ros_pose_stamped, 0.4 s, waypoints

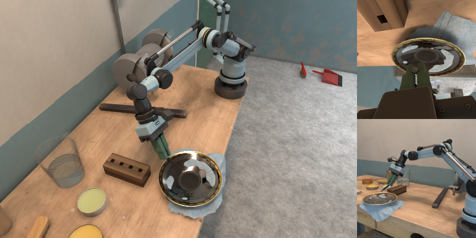R 472 336 113, -17 50 -85, -75 -63 -21, 8. Camera 616 798 713, -28 -67 -68, -92 39 -1
pose: {position: {x: 0.4724, y: 0.3362, z: 0.1128}, orientation: {x: -0.882, y: 0.384, z: 0.185, w: 0.200}}
gripper: {position: 0.0085}

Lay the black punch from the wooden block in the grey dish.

pose: {position: {x: 0.4458, y: 0.3456, z: 0.0920}, orientation: {x: -0.826, y: 0.457, z: 0.279, w: 0.177}}
gripper: {position: 0.0000}
